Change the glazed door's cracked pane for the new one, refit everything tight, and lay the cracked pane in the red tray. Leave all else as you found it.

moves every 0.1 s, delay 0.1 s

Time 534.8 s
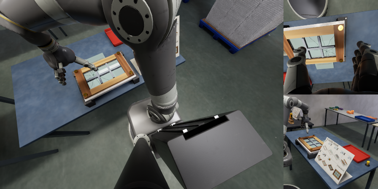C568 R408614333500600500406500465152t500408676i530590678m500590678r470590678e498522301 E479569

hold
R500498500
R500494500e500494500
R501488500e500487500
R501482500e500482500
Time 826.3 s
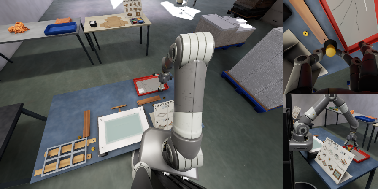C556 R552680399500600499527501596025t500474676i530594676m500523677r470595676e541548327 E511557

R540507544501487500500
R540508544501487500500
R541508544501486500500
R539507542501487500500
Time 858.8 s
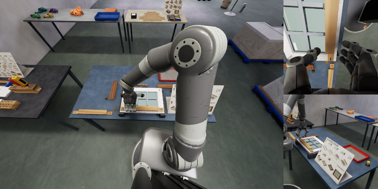C556 R470677346500600500495500400065t500455675i530543678m500543678r470543678e528535311 E511557

R439504499
R438504500
R439504499
R439504499
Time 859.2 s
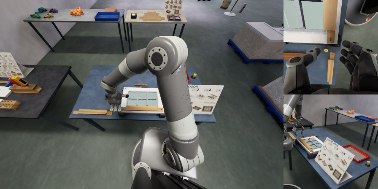C556 R443679346500600500495500400065t500455675i530543678m500543678r470543678e512545318 E511557

R439504500
R439504500
R439504499
R439504499
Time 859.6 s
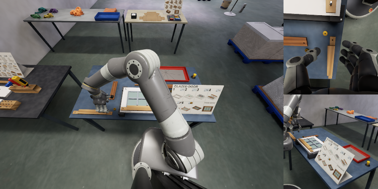C556 R415681346501600500495500400065t500455675i530543678m500543678r470543678e494558321 E511557

R440504500
R443504500
R446505500
R454514500
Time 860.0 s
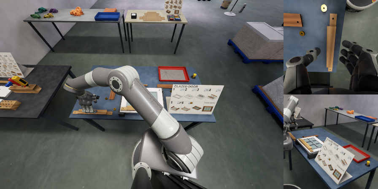C556 R389683346501600500495500400065t500455675i530543678m500543678r470543678e476576318 E511557

R463528500
R477533501
R492529501
R500518502
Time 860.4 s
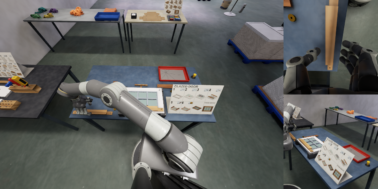C556 R379695346501600500495500400065t500455675i530543678m500543678r470543678e466593315 E511557

hold
hold
hold
R501509500500500500500
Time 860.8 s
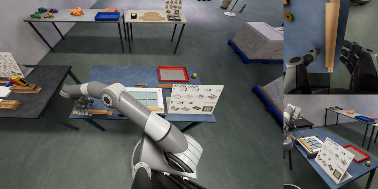C556 R378697347500600500495500400065t500455675i530543678m500543678r470543678e466594315 E511557

R501520501
R501527501
R501528500t500504501i500496501m500496500r500495500
R501522500m500495500
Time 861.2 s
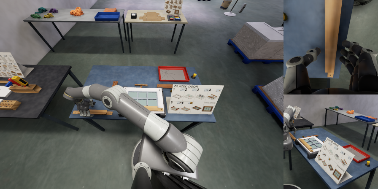C556 R379708347500600500495500400064t500455676i530543678m500543678r470542679e464601316 E511557

R501514500t500505500i500495500m500495500r500494499
R500506499t500505500i500494500m500495500r500494500
R500502499t500505500i500494500m500495500r500495500
Rt500505500i500495500m500495500r500495500
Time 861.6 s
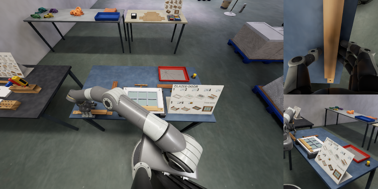C556 R379712347500600500495500400052t500461676i530536678m500536678r470535678e464603316 E511557

Rt500505500i500495500m500495500r500495500
Rt500505500i500494500m500495500r500495500
Rt500505500m500495500r500499500
Rt500501500i500494500m500495500
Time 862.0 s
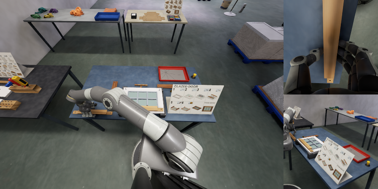C556 R379712347500600500495500400042t500465676i530531679m500531678r470531678e464603316 E511557

Rt500506498i500496499m500497499r500496499
Rt500519494i500490497m500491497r500489497
Rt500532488i500484495m500485495r500483495
Rt500535486i500482494m500483495r500482495
Ri500481494m500482495r500482495
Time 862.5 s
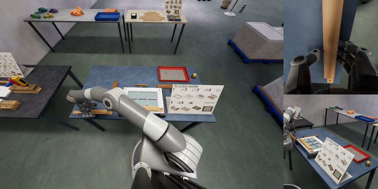C556 R379712347500600500495500400039t500467675i530529678m500530678r470530678e464603316 E511557

R500497500r500481495
R500488500
R501476500
R505462502
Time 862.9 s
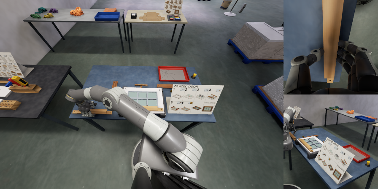C556 R379707347500600500495500400039t500468675i530529678m500529678r470530678e465599316 E511557

R510454504500502500500
R522465509499514500500
R533481514499528500500
R542489519499534499500
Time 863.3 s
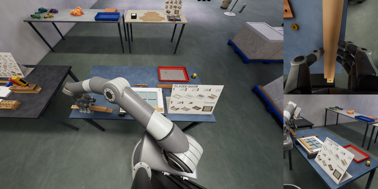C556 R388693351499600500473500404039t500468675i530529678m500529678r470530678e473583319 E511557

R547489520499536499500
R549489520500536500500
R549489520500536500500
R549489521499536499500
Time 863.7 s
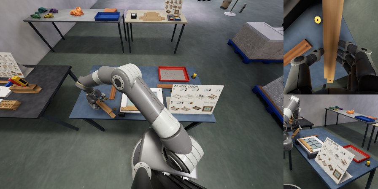C556 R409688359499600501426500433039t500468675i530529678m500529678r470530678e486568322 E511557

R549489521499535499500
R549489521500535499500
R549489520500536499500
R548489520499536500500
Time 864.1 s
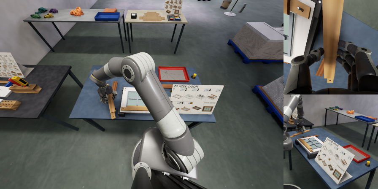C556 R431683368500600500402500482039t500468675i530529678m500529678r470530678e497557321 E511557

R549490521499535500500
R549490521500535499500
R549489520500535499500
R548489520500535500500
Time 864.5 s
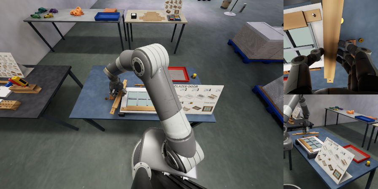C556 R454679377500600500407500537039t500468675i530529678m500529678r470530678e507549320 E511557

R549489520500536500500
R548489520499535499500
R548490520499535499500
R548490521500535499500
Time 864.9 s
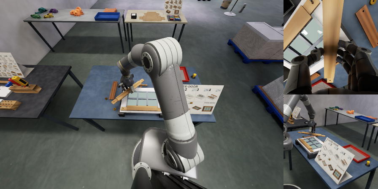C556 R475674386500600500441500581039t500468675i530529678m500529678r470530678e514544318 E511557

R549490521500535499500
R547490520500535500500
R543493518500534500500
R532509513500524500500
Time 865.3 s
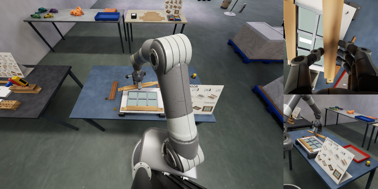C556 R496671394500600500492500600039t500468675i530529678m500529678r470530678e519543318 E511557

R520526508500513499500e497512513
R509531504500505499500e493514513
R502525501
R501513500501500500500
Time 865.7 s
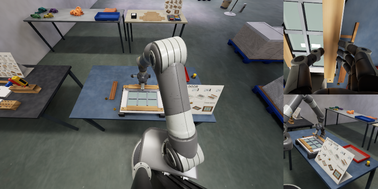C556 R502682396500600499505501600039t500468675i530529678m500529678r470530678e518548324 E511557

hold
hold
hold
R499501499
R499503500
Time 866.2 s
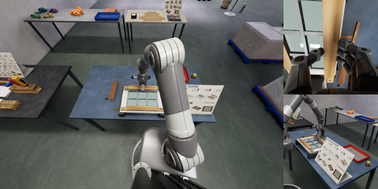C556 R502683397500600500505500600039t500468675i530529678m500529678r470530678e518549324 E511557

R498504500
R499505500
R500505500
R500504500
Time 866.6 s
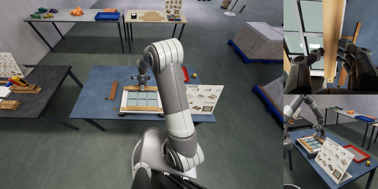C556 R501686397500600500505500600039t500468675i530529678m500529678r470530678e517550325 E511557

R500504500
R500505500
R500506500
R500506500
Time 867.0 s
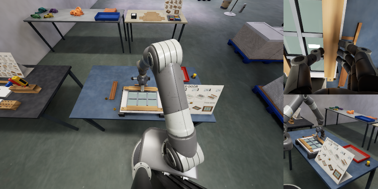C556 R501688397500600500505500600039t500468675i530529678m500529678r470530679e517551327 E511557

R500506499t500533487r500480493
R500505499
R500505500
R500505500
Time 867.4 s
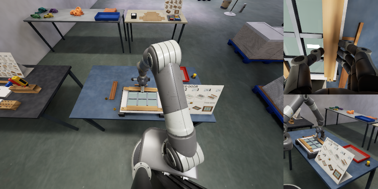C556 R501690397500600500505500600039t500468675i530529678m500529678r470529678e517552328 E511557

R500499500
hold
hold
hold
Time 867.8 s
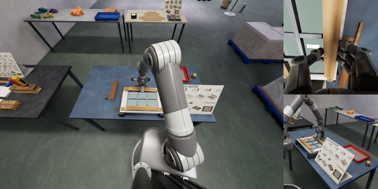C556 R501690397500600500505500600039t500467675i530529678m500529678r470529678e517552327 E511557

hold
hold
R499500501
R498501503
hold
